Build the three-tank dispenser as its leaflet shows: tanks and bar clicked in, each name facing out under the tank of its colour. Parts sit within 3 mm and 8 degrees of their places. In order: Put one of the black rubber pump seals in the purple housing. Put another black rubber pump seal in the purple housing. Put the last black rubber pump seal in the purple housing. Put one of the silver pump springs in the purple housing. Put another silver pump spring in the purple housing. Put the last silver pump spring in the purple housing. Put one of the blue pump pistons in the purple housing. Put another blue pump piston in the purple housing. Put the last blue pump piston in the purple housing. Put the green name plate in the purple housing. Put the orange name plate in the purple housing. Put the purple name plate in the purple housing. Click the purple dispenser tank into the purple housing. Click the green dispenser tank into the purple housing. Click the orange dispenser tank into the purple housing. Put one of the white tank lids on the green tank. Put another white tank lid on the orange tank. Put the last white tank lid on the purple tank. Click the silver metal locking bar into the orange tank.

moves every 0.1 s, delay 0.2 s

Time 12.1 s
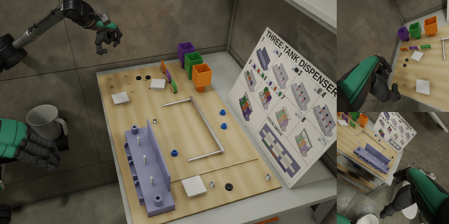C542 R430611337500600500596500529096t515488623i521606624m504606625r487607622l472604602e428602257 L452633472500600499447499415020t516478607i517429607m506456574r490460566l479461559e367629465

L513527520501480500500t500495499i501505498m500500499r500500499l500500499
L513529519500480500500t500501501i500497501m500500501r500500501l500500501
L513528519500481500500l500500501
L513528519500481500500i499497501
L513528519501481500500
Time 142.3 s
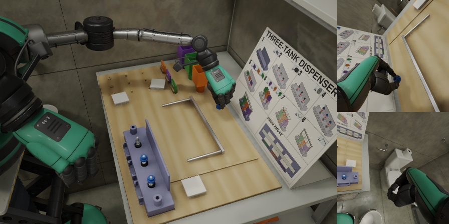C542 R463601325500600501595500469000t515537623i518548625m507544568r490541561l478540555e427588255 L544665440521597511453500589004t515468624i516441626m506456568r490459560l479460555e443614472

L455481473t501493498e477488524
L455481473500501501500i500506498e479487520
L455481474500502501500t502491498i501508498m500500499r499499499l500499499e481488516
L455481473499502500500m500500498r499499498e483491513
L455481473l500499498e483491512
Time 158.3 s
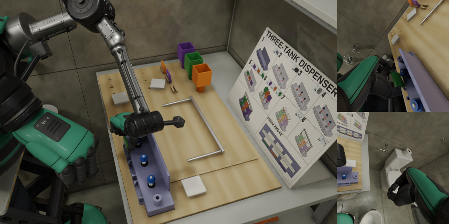C542 R463601325500600501595500469000t515537623i517549625m507544568r490541561l478540555e427588255 L469664397473596503535512407029t516483624i515423625m506455562r490457556l478458550e452578432

L500502500
L499503499
L500503498500501500500
L501501497500504500500
L501500498500504500500e502504498
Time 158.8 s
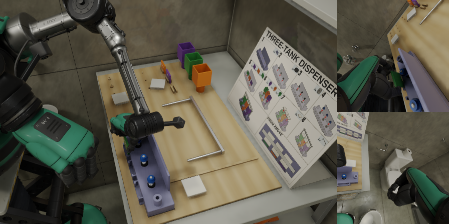C542 R463601325500600501595500469000t515537623i517549625m507544568r490541561l478540555e427588255 L468665397473596503535512407029t515483624i515423625m506455562r490457556l478458550e452579432

Le501503502
L500500500498501499500
L500501502496500498500
L500500503494500498500
L499501503493499498500
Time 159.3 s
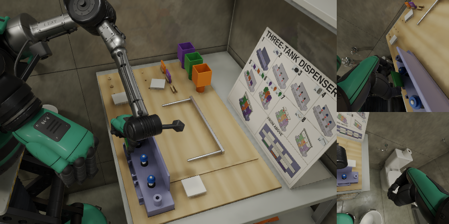C542 R463602325500600501595500469000t515537623i517549625m507544568r490541561l478540555e427588255 L469665397473596503531512406029t516483624i515423625m506455562r490457556l478458550e452580432

L498501503493499498500
L498501502e499502515
L499502501498499499500
L500504501499499500500
L500505501
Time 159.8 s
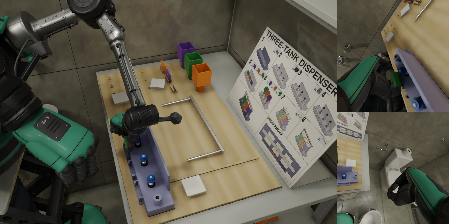C542 R463601325500600501595500469000t515537623i517549625m507544568r490541561l478540555e427588255 L468666398476597493532501405029t516483624i515423625m506455562r490457556l478458550e451579439

L500504500
L500504500
L500505500
L500505500
Ri500502500 L500505500
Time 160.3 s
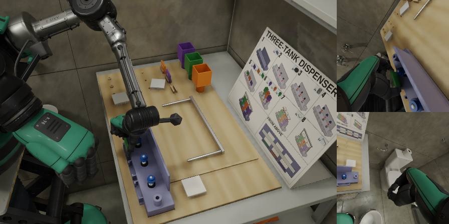C542 R463601325500600501595500469000t515537623i517549625m507544568r490541561l478540555e427588255 L468668398476597492533501406029t515483624i515423625m506455562r490457556l478458550e452580440

Rt500502499
hold
L500500500
hold
hold
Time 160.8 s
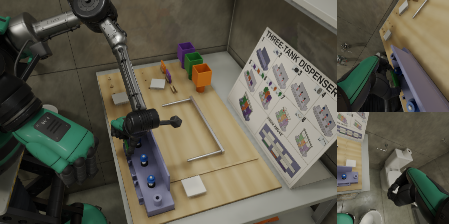C542 R463601325500600501595500469000t515537623i517549625m507544568r490541561l478540555e427588255 L468670398476597492533501406029t515483624i515423625m506455562r490457556l478458550e452581439

Lt500493499i500508499
Lt500498500i500502500
Rt500503499 Lt500501500i500499500
Lt500501500i500498500
Lt500502500i500498500
Lt500502500i500498500
Lt500504500i500497500
Lm500501503r500501502l500501502
